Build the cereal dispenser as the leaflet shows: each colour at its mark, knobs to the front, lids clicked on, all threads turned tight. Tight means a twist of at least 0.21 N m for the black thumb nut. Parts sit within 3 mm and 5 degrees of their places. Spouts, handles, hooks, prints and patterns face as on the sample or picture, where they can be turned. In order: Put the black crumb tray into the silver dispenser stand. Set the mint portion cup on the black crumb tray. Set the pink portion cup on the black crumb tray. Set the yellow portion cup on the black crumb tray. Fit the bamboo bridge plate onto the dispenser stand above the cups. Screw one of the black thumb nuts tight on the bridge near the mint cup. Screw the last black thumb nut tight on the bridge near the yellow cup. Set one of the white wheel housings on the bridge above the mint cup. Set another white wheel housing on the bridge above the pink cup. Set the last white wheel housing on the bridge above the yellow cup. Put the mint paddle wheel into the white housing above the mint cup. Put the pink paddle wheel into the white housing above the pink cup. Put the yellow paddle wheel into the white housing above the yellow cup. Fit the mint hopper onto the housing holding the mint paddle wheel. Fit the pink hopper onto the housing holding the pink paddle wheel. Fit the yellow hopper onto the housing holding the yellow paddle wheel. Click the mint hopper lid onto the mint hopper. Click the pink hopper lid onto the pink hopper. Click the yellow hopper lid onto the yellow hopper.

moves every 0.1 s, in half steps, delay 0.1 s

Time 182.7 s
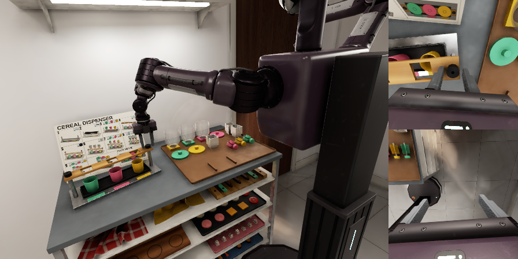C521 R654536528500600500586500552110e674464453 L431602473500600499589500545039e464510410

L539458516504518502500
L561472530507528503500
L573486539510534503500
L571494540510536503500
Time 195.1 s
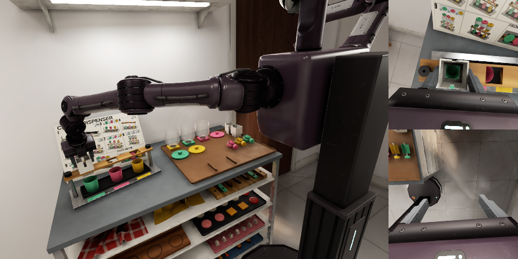C521 R654536528500600500586500552110e674464454 L372597430475591534580500560055e458520378

L507496500500498500513
hold
hold
hold
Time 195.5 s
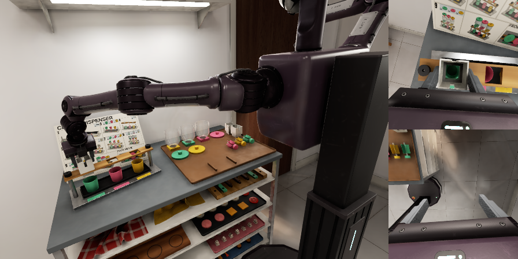C521 R654535528500600500586500552110e674464454 L372597430474591533579500561055e459520377

hold
hold
hold
L503488498
L503474498
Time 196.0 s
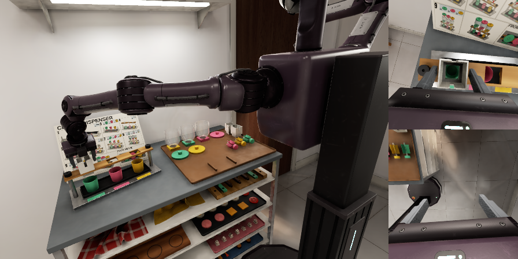C521 R654535528500600500586500552110e674464454 L372597431474591533579500561068e459520377

L504454499
L504436499
L504426499
L503428500
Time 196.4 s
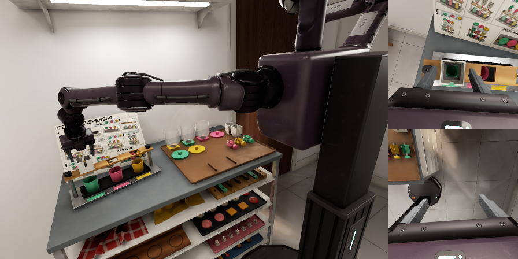C521 R654535528500600500586500552110e674464454 L372588430474591534579500561068e459517376

L502446499
L504468499
L504486499
hold
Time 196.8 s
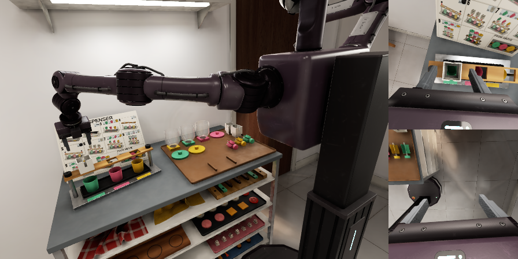C521 R654536528500600500586500552110e674464454 L373577430474591533579500561068e459514378

hold
L503498498
hold
L504496499
L507496500
hold
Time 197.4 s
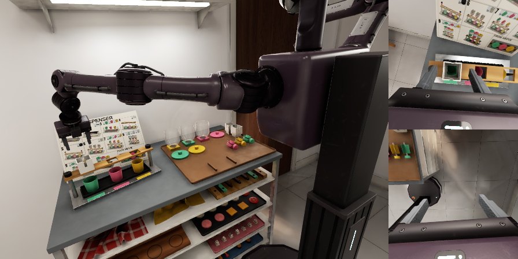C521 R654535528500600500586500552110e674464454 L373576430474591533579500561068e459513378

hold
hold
B500497500
B500487500
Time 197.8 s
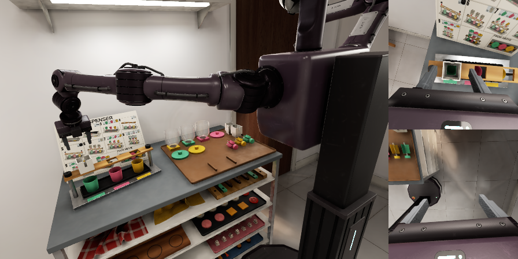C521 R654535528500600500586500552110e674464454 L373576430474591533579500561068e459513377

B500472500
B500458500
B500448500
B500444499
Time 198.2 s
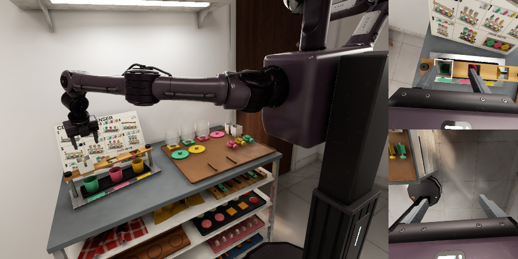C521 R662535532501600500586499552110e684464459 L381577435475591534579499561068e469513381

B500445499
B500451500
B501462501
B501476500
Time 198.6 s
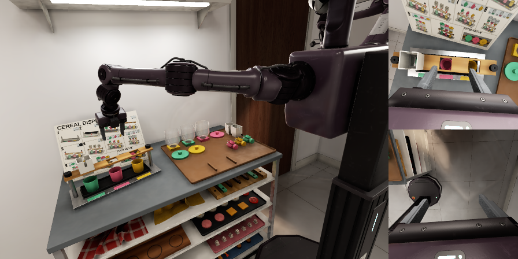C521 R686536544500600500586500552110e705464469 L405575447474591533580501561068e490513393

B500490500
hold
hold
hold
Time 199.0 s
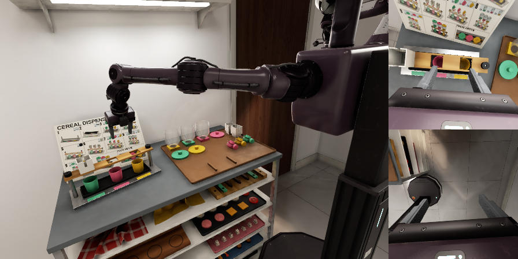C521 R691536547500600500586500552110e711464473 L410576450474591533579500561068e496513397

hold
hold
hold
hold
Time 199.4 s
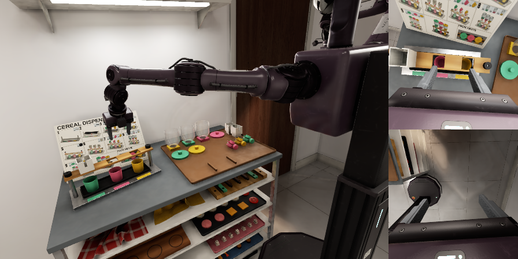C521 R690536547500600500586500552110e711464473 L409576449474591533579500561068e496513396

hold
hold
L514500505
L529502516501500502506
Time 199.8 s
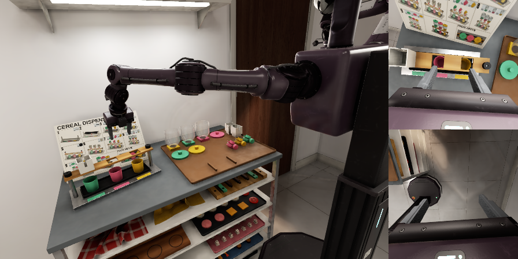C521 R690535547500600500586500552110e711464473 L409576450474591533579500561068e496513396

L548504532
L566508544501502502500
L580512553503504500500
L587514558504502502500
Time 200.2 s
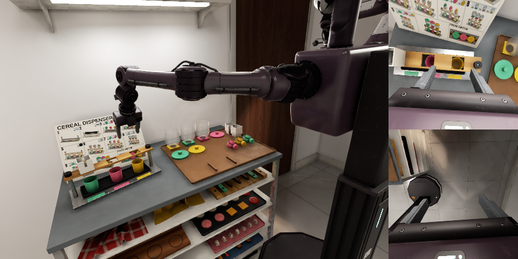C521 R691535547500600500586500552110e711464473 L419578456474590534580501560074e497516388

L588514560504502502500
L589514561504504502500
L589514561504504502500
L588514560504504502500
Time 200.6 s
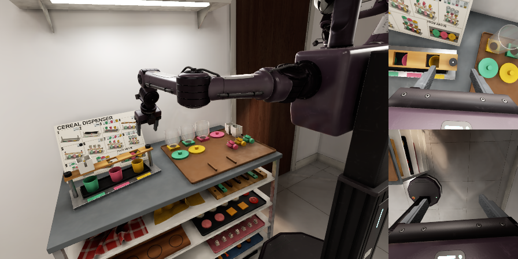C521 R691535547500600500586500552110e711464473 L437581469473589537581500559074e498519382

L587514558504504502500
L588514560504504502500e497488520
L588514560504504502500
L586514561504504502500
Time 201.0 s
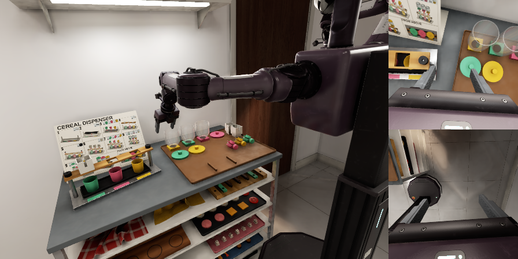C521 R691536547500600500586500552110e711464473 L456585483472587540582500557074e497519384

L586516561504504502500
L585514559504504502500
L587514558504504502500
L587514558507504503500
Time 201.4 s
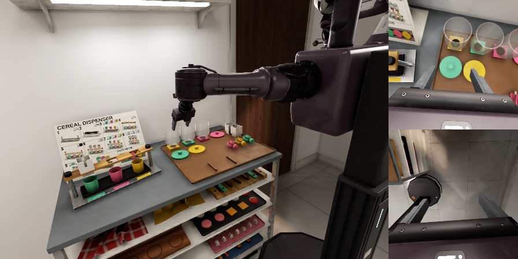C521 R691536547500600500586500552110e711464473 L475589496471586543584500554074e496517393

L585514559507504503500e499484567
L585514559504504502500
L585512559505504504500
L587516558
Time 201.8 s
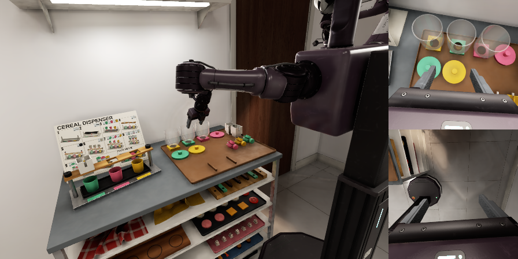C521 R691536547500600500586500552110e711464473 L494592510471583547585500552074e495514407

L587514558504502502500
L585514559505504504500
L584514558505504504500e531498591
L584514558506504501500
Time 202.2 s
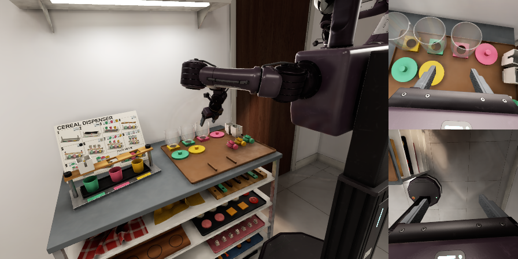C521 R691536547500600500586500552110e711464472 L513596523470581550586501550074e499514426

L585512559506504501500
L585514557504502502500
L584514558504502502500
L584516558504504502500
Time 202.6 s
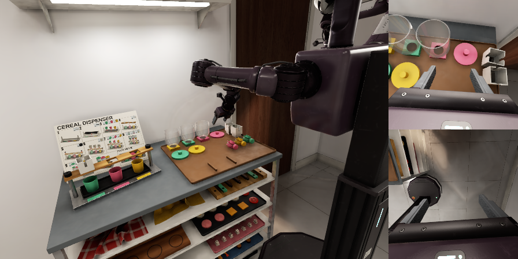C521 R691536547500600500586500552110e711464472 L532599537470579554588500548074e508516445

L584516558e568516574
L581518555504502502500
L575526549
L563532543503502500500
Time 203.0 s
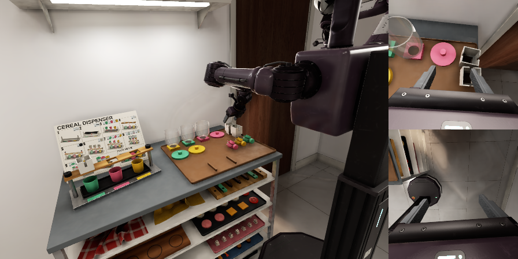C521 R691536547500600500586500552110e711464472 L551603550470577556588500547074e523520461

L539532526
L517526510
L504512499
L499502496
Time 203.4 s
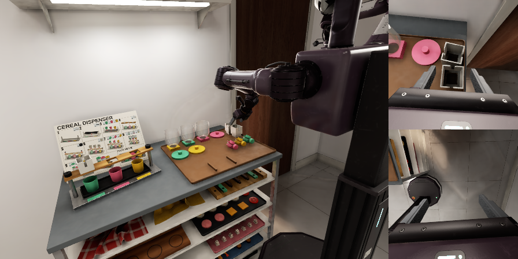C521 R691536547500600500586500552110e711464472 L560610557470577557589500546074e532526468

hold
hold
hold
hold
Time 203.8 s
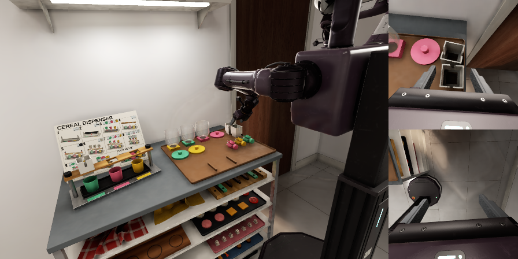C521 R691536547500600500586500552110e711464472 L560611557470577557589500546074e532526468

L498498497
L496498498
hold
L498498497
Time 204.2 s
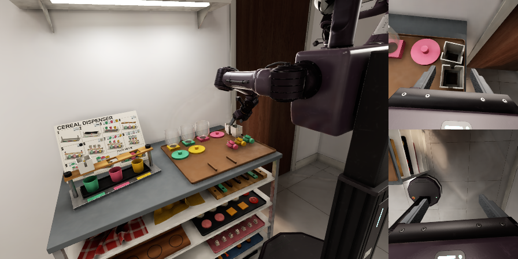C521 R691536547500600500586500552110e711464472 L560611557470577557589500546074e532526468

hold
hold
L500508497
L499520496
L499532496
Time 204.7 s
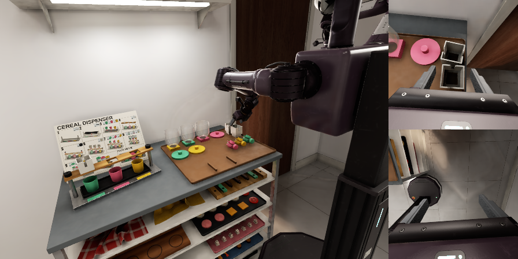C521 R691536547500600500586500552110e711464472 L560612557471577557589500546074e532526468

L499538498
L500536497
L500524497
hold
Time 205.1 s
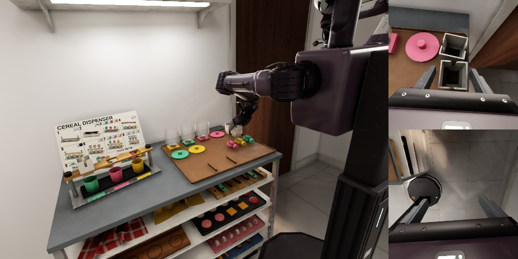C521 R691536547500600500586500552110e711464472 L560620557470577557589500546074e534530468

L499502496
L498498497500500500475
hold
hold
hold
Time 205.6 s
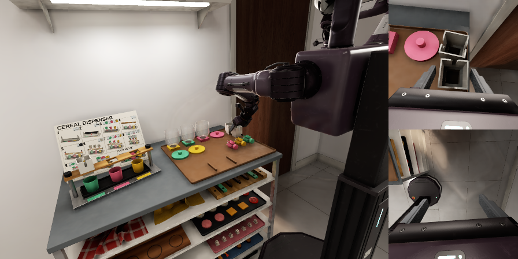C521 R691536547500600500586500552110e711464472 L560621557470577557589500546074e534531468

hold
hold
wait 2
L500498497502500499493
L500498497502500499504
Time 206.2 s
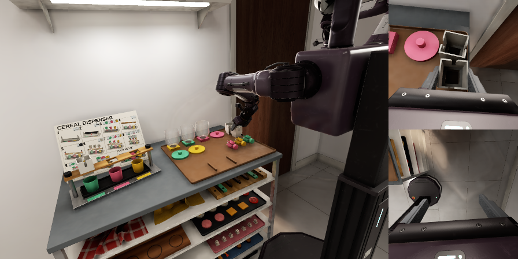C521 R691536547500600500586500552110e711464472 L560621557470577557589500546055e534531468

hold
hold
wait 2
L499486498
L498470497
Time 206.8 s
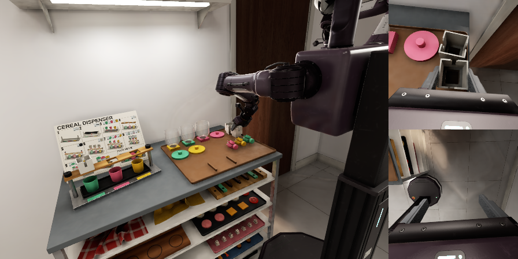C521 R691536547500600500586500552110e711464472 L560621557471577557589500546055e534531468

L496442495
L495420494500498500500e492454499
L487404492e486448495
L480400490e481448487
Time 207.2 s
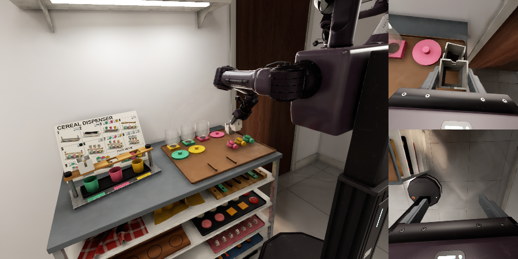C521 R691536547500600500586500552110e711464472 L559607556471577557589499546055e531525467

L468402483498498501500e476452480
L455404478
L441416473500498500500
L429428467500496500500
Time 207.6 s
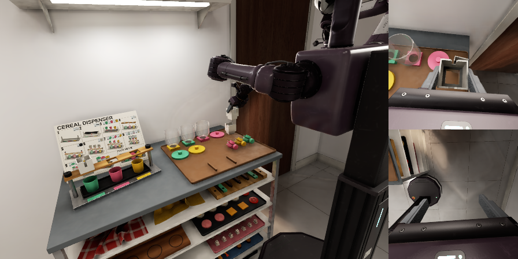C521 R691536547500600500586500552110e711464472 L551586553470577557588500547055e525514462

L420442461
L413456459500498500500
L408472458500498500500
L405482458500498500500
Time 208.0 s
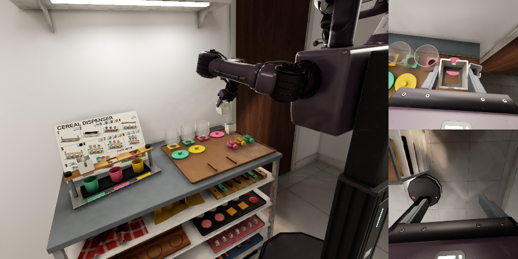C521 R691536547500600500586500552110e711464472 L533575545468577556587500549055e513508449

L404490456500496500500e458500432
L403498454e464502433
L404502456500498500500
L404506453500498500500
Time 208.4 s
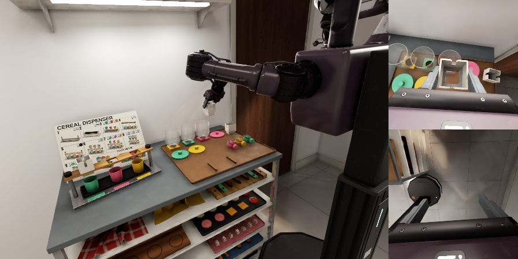C521 R691536547500600500586500552110e711464472 L512573536467577555586500551055e503508434

L405506450502496499500
L406506449
L408506448501498502500
L410506447501496502500e489512441
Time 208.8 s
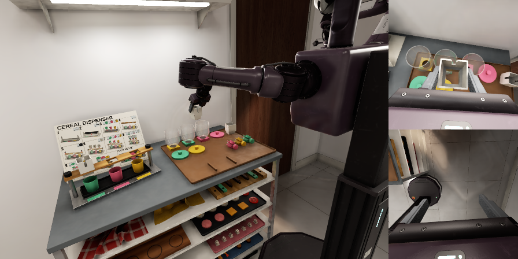C521 R691536547500600500586500552110e711464472 L491575526467577555585500552055e497512417

L410506444500496500500e493508443
L410504444
L413504442500498500500
L414506439500496500500
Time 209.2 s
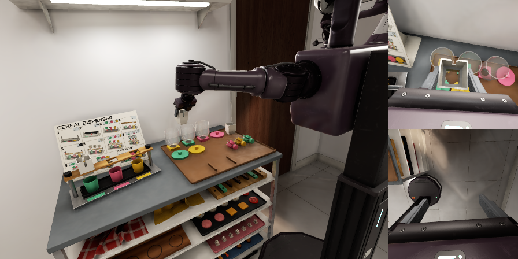C521 R691536547500600500586500552110e711464473 L471576514465577554584500554055e495515403

L415506438
L417506437500498500500
L417504434501496502500
L419504433
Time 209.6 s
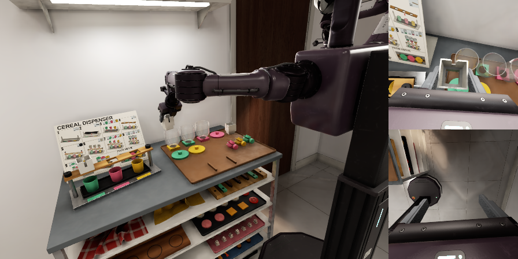C521 R691536547500600500586500552110e711464473 L452578501464577553583500556055e496518392

L422504433500498500500
L422506430500496500500
L424506429
L426504428
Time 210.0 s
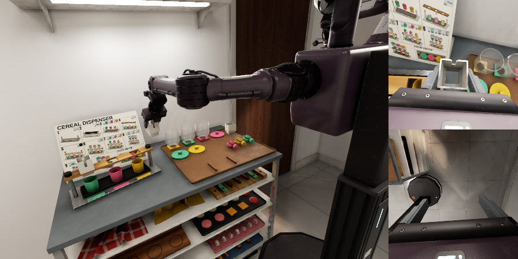C521 R691536547500600500586500552110e711464473 L434580486463576553582500558055e497521385

L427504427500498500500
L426504425500496500500
L427504427
L427504427498498501500
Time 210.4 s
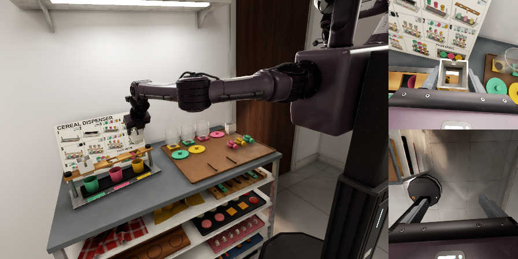C521 R691535547500600500586500552110e711464473 L417581470462576552581499559055e498522382

L426506428e493492525
L430510430501498502500e492490533
Re496500505 L434516436501498502500e490498544
L445526441
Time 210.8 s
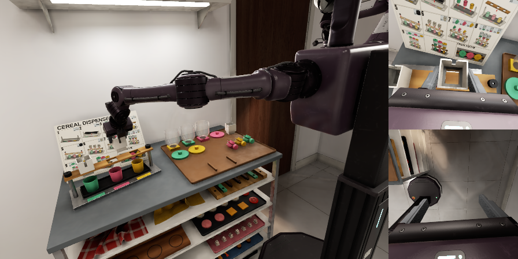C521 R690535547500600500586500552110e711463473 L400584454462576552580499560055e497521386

L463522463
L484520482
L498512494
L503502498500498500500
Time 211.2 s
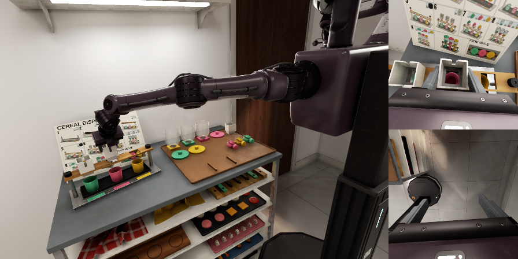C521 R690535547500600500586500552110e711464473 L393590448461577551580500560055e495523394

L504496499
hold
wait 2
L504496499
L507496500
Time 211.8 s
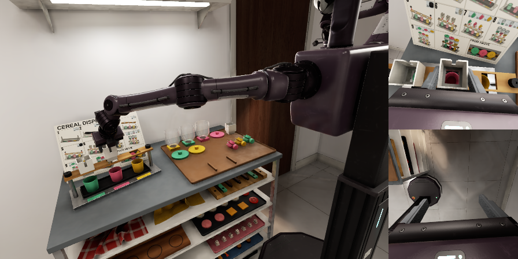C521 R690536547500600500586500552110e711464473 L393590448461577551580500561055e495523394

L507496500
hold
hold
hold
L504498499
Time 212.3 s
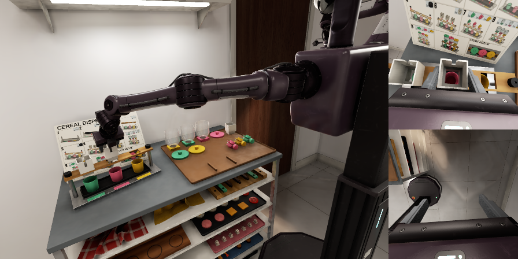C521 R691535547500600500586500552110e711464473 L394590448461577551580500560055e495523394

L504500499
L503504498
L503506498
L504508499
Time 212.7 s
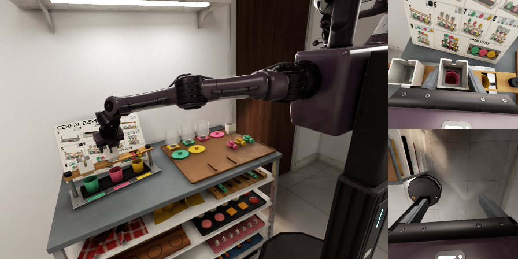C521 R691535547500600500586500552110e711464473 L394591448461577551580500560055e495523394

L504508499
L504508499
L504508499
L504508499
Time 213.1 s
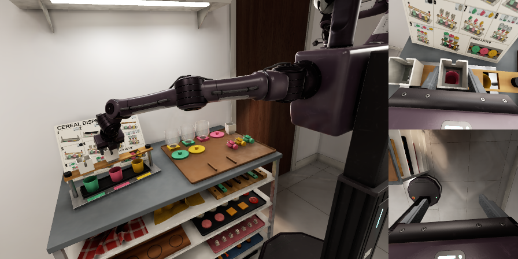C521 R690535547500600500586500552110e711464473 L394594448461577551580500560055e495524394

L504508499
L504508499
L504508499
L503506500
